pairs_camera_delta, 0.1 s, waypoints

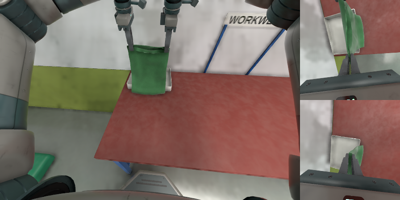R 93 -287 562, 2 49 87, -9 87 -49, 12. L -106 -301 575, 2 50 87, -9 86 -50, 7. Base. Head 5 47. Camera 520, 0 -68 -73

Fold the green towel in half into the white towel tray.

R: position x=-1 y=-13 z=+49 rotation rx=+4.4 ry=+0.4 rz=-0.3 grip=-5 | L: position x=+9 y=-12 z=+50 rotation rx=+4.2 ry=+0.2 rz=-0.2 grip=-2 | base forward=+0 left=+0 turn_left=+0.0 | head pan=-0.6 tilt=-0.1
